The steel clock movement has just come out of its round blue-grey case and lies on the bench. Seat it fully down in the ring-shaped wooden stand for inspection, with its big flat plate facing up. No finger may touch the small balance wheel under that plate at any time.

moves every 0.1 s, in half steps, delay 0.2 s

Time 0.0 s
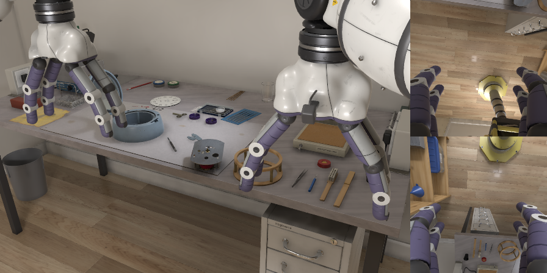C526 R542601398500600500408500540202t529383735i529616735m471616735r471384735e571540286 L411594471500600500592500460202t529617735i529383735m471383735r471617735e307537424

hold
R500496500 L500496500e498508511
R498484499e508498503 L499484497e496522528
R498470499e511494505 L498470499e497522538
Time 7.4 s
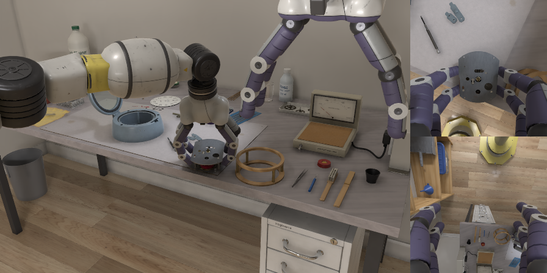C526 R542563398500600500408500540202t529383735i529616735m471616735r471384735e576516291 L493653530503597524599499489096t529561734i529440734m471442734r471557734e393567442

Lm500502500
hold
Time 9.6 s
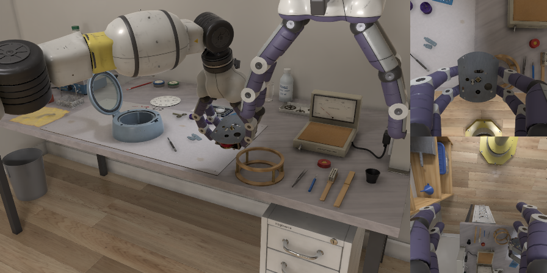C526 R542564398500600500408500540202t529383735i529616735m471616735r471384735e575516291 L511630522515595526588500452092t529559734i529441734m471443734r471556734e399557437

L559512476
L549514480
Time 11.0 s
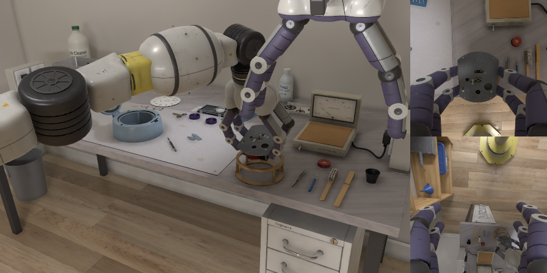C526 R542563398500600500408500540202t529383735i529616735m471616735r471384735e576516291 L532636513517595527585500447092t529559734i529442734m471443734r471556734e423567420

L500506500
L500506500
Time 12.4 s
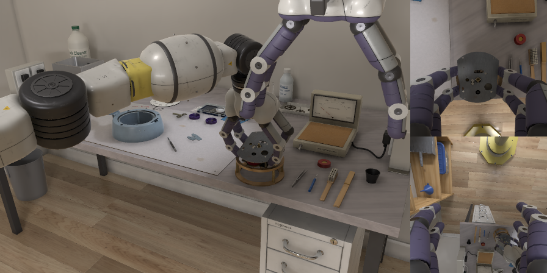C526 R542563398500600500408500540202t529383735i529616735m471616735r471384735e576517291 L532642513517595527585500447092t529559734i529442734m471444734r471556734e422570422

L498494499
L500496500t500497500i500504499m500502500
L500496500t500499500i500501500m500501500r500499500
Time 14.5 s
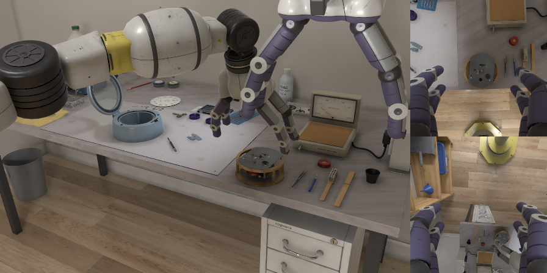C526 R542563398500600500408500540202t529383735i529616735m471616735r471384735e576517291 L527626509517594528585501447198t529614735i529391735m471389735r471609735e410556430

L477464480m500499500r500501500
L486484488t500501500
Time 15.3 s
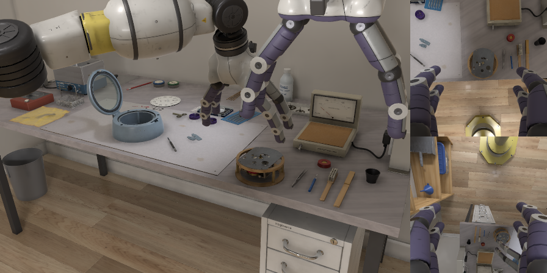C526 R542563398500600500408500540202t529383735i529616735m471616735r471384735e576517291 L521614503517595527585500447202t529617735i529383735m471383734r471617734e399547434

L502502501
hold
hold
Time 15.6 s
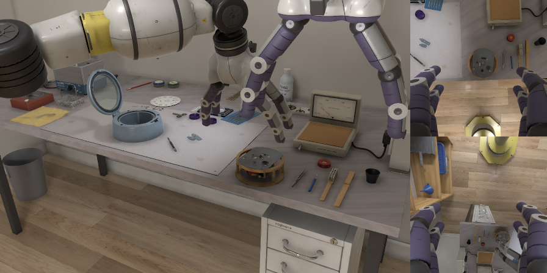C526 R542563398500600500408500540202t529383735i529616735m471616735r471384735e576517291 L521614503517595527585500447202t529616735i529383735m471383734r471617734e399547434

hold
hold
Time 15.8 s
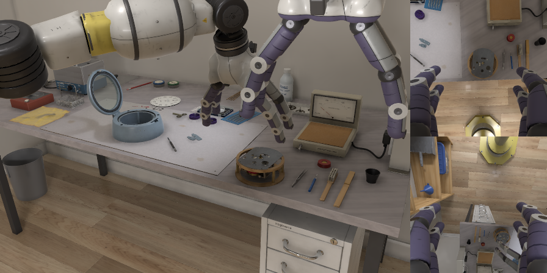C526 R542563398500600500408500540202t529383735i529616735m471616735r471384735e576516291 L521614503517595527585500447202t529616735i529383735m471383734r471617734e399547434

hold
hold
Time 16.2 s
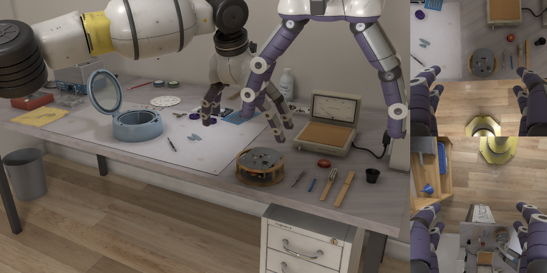C526 R542563398500600500408500540202t529383735i529616735m471616735r471384735e576516291 L521614503517595527585500447202t529616735i529383735m471383734r471617734e399547434

hold
hold
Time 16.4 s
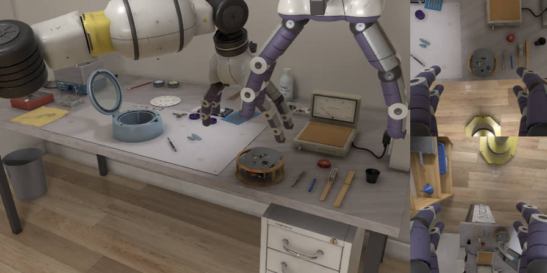C526 R542563398500600500408500540202t529383735i529616735m471616735r471384735e576517291 L521614503517595527585500447202t529616735i529383735m471383734r471617734e399547434

done
